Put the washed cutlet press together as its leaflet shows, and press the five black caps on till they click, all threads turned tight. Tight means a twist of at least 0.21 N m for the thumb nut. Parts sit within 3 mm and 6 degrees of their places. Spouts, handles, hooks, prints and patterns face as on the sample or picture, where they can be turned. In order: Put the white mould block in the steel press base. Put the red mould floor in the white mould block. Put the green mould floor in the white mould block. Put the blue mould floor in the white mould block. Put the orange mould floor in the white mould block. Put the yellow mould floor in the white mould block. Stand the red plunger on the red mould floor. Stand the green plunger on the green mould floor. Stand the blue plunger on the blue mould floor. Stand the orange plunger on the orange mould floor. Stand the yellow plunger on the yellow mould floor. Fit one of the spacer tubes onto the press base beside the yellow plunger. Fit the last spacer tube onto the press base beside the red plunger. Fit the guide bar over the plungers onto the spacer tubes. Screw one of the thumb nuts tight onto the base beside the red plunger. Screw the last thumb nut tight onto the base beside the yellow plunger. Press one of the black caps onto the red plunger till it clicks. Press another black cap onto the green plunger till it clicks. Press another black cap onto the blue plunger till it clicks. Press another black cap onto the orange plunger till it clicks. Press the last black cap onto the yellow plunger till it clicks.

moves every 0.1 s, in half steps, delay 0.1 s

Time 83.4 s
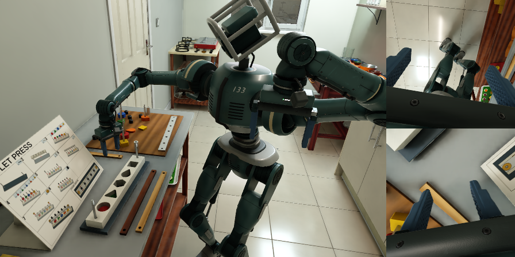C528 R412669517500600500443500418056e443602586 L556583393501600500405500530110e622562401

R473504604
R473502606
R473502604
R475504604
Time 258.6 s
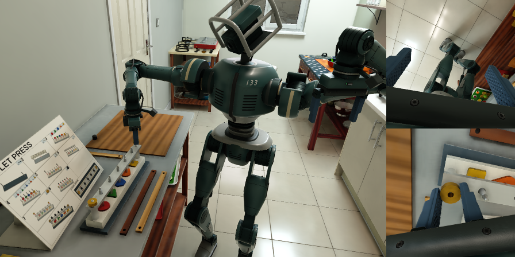C528 R442655508500600501523501403028e432594581 L603583424500600500400500493110e661562456

R500510500
R500510500
R500508500
R500504500
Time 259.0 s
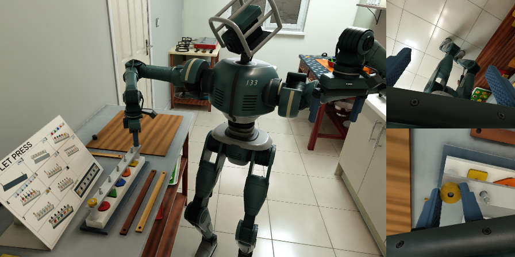C528 R442657508500600501523501403028e432594581 L603583424500600500400500493110e661562456

hold
hold
R499502502500542500505
R499502502500588500500
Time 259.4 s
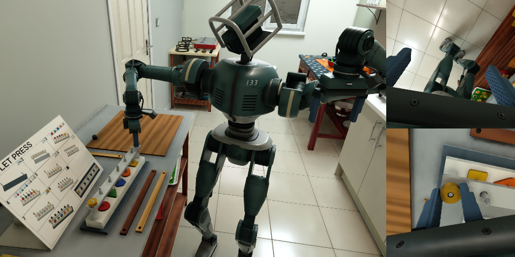C528 R442657508500600500510500401027e432594581 L603583424500600500400500493110e661562456

R499502502502606501500
R499502502502608501500
R499502502502608501500
R499502502502608501500
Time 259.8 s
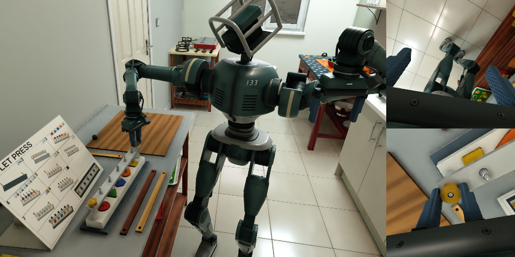C528 R442657508499600500436500423027e432594581 L603583424500600500400500493110e661562456

R499502502500608500500
R499502502500608500500
R499502502502608501500
R499502502503608499500
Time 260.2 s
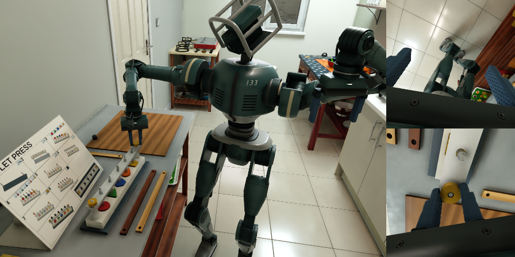C528 R442657508499600500400499494027e432594581 L603583424500600500400500493110e661562456

R501502503501608498500
R501502503500608500500
R501502503500608500500
R501502503501608498500
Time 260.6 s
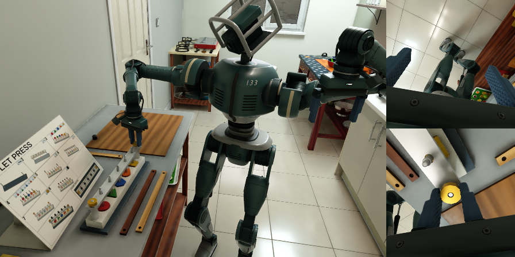C528 R442657508499600500427499568027e432594581 L603583424500600500400500493110e661562456

R501502503501608498500
R501500503503608499500
R502500501501608498500
R502500501500608500500
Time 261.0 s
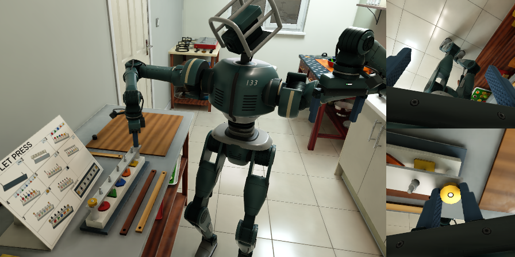C528 R442657508499600500499500600027e432594581 L603583424500600500400501493110e661562456

R502500501502608501500
R502502501500608500500
R502502501500608500500
R502502501501600498510
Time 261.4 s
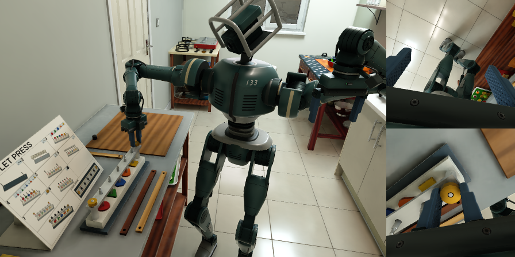C528 R442657508499600500572501570027e432594581 L603583424500600500400500493110e661562456

R502502501501564498500
R498500499500518500500
R498498499500460500500
R500500500500414500500
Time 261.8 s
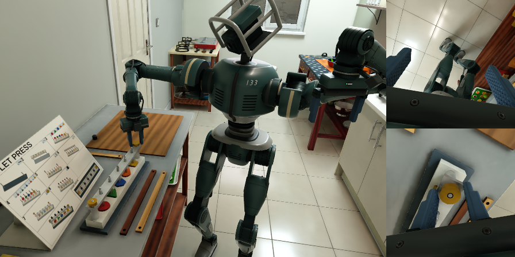C528 R442657508499600501581500558037e432594581 L603583424500600500400500493110e661562456

R500500500500394500500
R501500498500390500500
R500500500500390500500
R500500500500390500500
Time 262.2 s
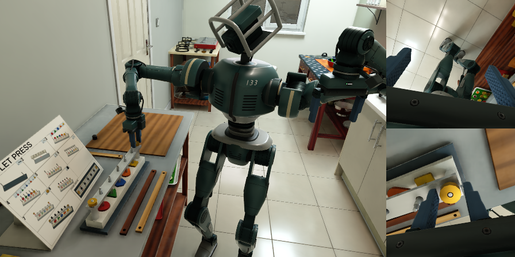C528 R442657508499600501514499599037e432594581 L603583424500600500400500493110e661562456

R500500500498390499500
R500500500498390499500
R500500500500390500500
R500500500500390500500
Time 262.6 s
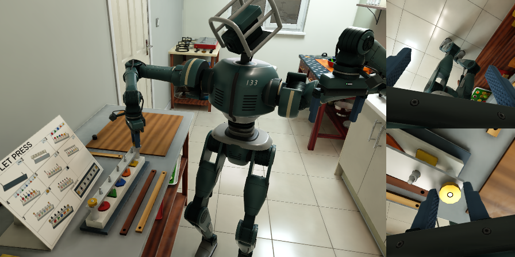C528 R442657508499600501437499577037e432594581 L603583424500600500400500493110e661562456

R500500500500392500500
R500500500500392500500
R500500500500390500500
R500500500498390499500
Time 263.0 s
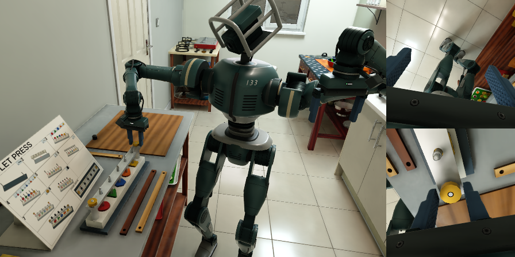C528 R442657508499600501400499507037e432594581 L603583424500600500400500493110e661562456

R500500500498390499500
R500500500500390500500
R500500500500390500500
R500500500500392500500
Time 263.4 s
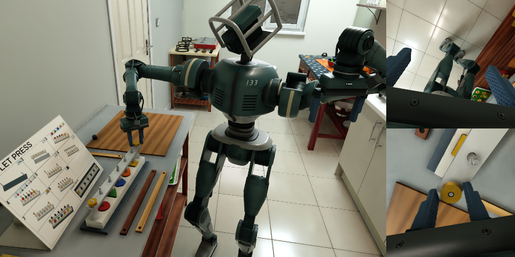C528 R442657508499600501428500431037e432594581 L603583424500600500400500493110e661562456

R500500500500392500500
R500500500500390500500
R500500500500390500500
R500500500500390500500
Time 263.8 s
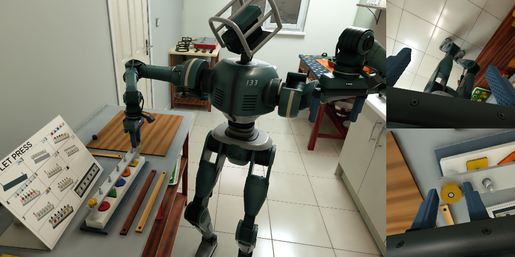C528 R442657508499600501501501400037e432594581 L603583424500600500400500493110e661562456

R500500500500390500500
R500500500500390500500
R500500500500390500500
R500500500500392500500
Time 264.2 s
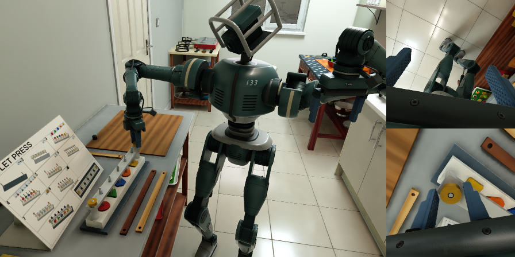C528 R442657508499600501574501433037e432594581 L603583424500600500400500493110e661562456

R500500500500392500500
R500500500500398500487
R500500500500434500500
R500500500500474500500
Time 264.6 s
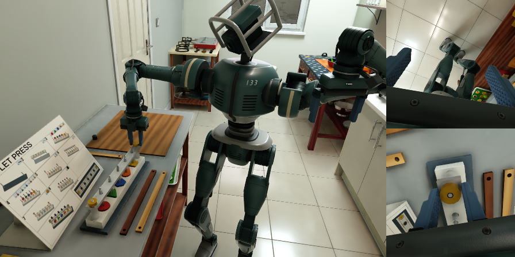C528 R442657508499600501600501495028e432594581 L603583424500600500400501493110e661562456

R500500500
hold
R500500500500502500495
hold
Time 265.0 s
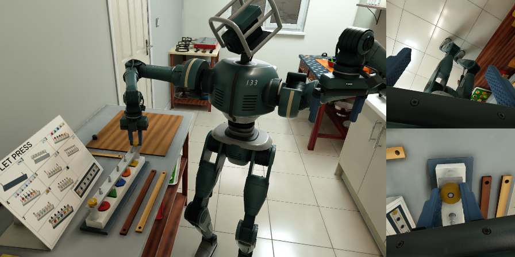C528 R442657508499600501600501497027e432594581 L603583424500600500400500493110e661562456

R500500500500508500500
R500500500500546500500
R500500500500586500500
R500500500500604500500
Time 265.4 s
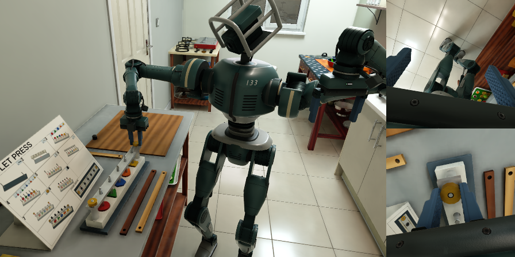C528 R442657508499600501593502464027e432594581 L603583424500600500400500493110e661562456

R500500500500608500500
R500500500500610500500
R500500500500610500500
R500500500500610500500
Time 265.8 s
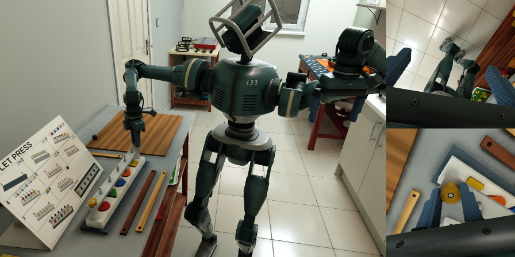C528 R442657508499600501538501407027e432594581 L603583424500600500400500493110e661562456

R499500502500610500500
R499500502500610500500
R499500502500610500500
R499500502500610500500
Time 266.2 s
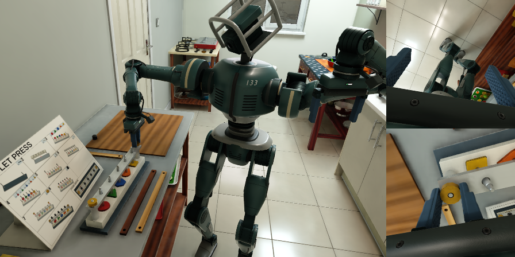C528 R442657508499600501458500409027e432594581 L603583424500600500400500493110e661562456

R499500502500610500500
R499500502500610500500
R499500502500610500500
R499500502500610500500
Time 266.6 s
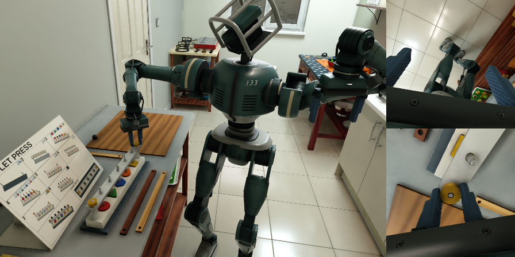C528 R442657508499600501405499469027e432594581 L603583424500600500400500493110e661562456

R501500503500610500500
R501500503500610500500
R501500503500610500500
R501500503500610500500
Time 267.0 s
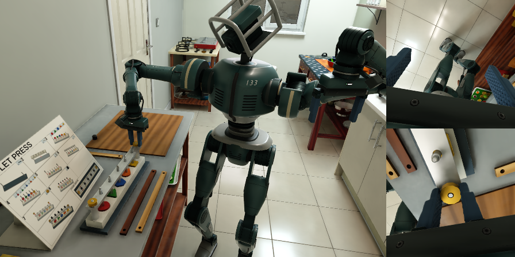C528 R442657508499600500413499549027e432594581 L603583424500600500400501493110e661562456

R501500503501610498500
R501500503501610498500
R501500503502610501500
R502500501500610500500
